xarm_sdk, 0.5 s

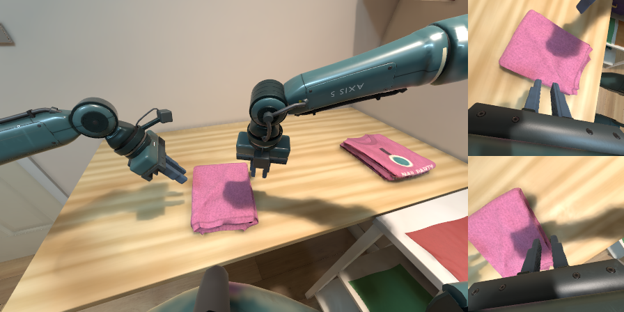R 431 -104 889, 20 -6 -98, -26 -96 0, 19. L 434 100 894, 11 -52 -85, -97 -23 1, 18. Base. Camera 115 -8 1204, 78 -7 -63, -9 -100 0
right.set_servo_cartesian([430.7, -104.3, 889.3, 179.8, -11.8, -15.3])
right.set_gripper_position(144)
left.set_servo_cartesian([433.9, 99.8, 894.3, 179.1, -32.0, -76.0])
left.set_gripper_position(143)
base.move(0.0, 0.0, 0.0)

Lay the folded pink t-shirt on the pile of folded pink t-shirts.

right.set_servo_cartesian([456.1, -96.1, 889.2, 179.2, -9.5, -33.6])
right.set_gripper_position(188)
left.set_servo_cartesian([459.7, 90.9, 894.8, 177.1, -35.2, -78.0])
left.set_gripper_position(187)
